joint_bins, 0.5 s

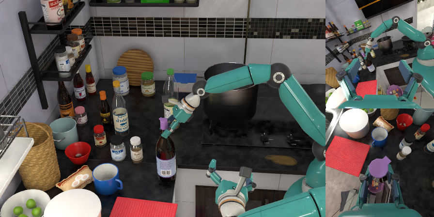R joints 3 30 80 -6 31 158, 686 -255 265, 62 18 -76, 27 -96 -1, 33. L joints 19 12 88 62 102 52, 437 186 482, 0 -100 -7, -93 2 -36, 96. Torso joints 585. Camera 485 1043 1267, 13 -82 -56, -99 -13 -4

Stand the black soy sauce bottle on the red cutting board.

126 126 125 126 133 131 0 128 128 128 128 128 128 255 128
